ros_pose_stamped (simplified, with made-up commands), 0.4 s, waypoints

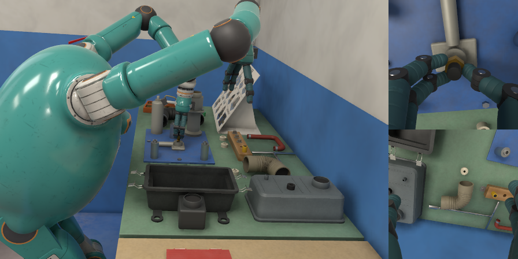R 494 -116 294, 0 0 -100, 0 100 0, 126, tips 0 -75 146, 12 74 147, -12 74 147. L 413 166 63, -7 1 -100, 42 91 -2, 13, tips 0 18 144, 12 -14 146, -12 -9 146. Base. Camera -64 -1194 572, 35 88 -32, 94 -34 7
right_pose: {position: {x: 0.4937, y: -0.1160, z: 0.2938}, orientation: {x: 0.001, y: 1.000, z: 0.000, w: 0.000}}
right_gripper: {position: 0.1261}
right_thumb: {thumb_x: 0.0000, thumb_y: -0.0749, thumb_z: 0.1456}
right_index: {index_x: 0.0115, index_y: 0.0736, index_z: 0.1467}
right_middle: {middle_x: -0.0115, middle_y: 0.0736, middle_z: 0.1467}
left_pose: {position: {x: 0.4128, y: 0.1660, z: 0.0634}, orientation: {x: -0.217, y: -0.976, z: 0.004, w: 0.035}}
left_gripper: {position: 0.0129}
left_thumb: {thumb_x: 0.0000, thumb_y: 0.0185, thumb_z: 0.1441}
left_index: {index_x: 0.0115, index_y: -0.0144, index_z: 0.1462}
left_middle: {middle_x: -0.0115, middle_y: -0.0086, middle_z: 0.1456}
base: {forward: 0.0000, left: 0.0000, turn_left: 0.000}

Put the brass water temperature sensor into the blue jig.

right_pose: {position: {x: 0.4939, y: -0.1160, z: 0.2936}, orientation: {x: 0.001, y: 1.000, z: 0.000, w: 0.000}}
left_pose: {position: {x: 0.4132, y: 0.1657, z: 0.0598}, orientation: {x: -0.216, y: -0.976, z: 0.004, w: 0.035}}
left_gripper: {position: 0.0000}
left_thumb: {thumb_x: 0.0000, thumb_y: 0.0081, thumb_z: 0.1408}
left_index: {index_x: 0.0115, index_y: -0.0038, index_z: 0.1425}
left_middle: {middle_x: -0.0115, middle_y: -0.0016, middle_z: 0.1426}
